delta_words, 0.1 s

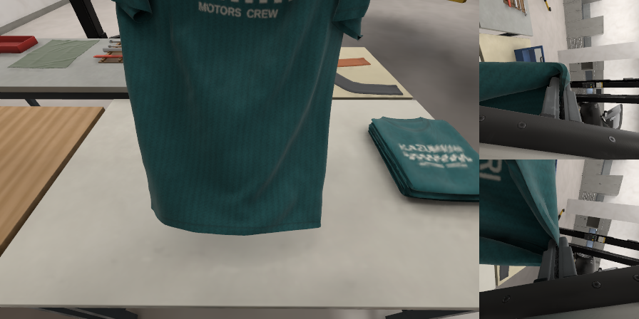R 176 -65 497, -16 38 91, -34 -89 31, 2. L -178 -66 500, -19 27 94, 34 -89 32, 3. Base. Head 0 48. Camera 1353, 0 74 67, 100 0 0

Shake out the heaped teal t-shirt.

R away 83 tipaway 8 close 1 L down 2 away 83 tipaway 8 cw 2 close 3 B500500500 E500499
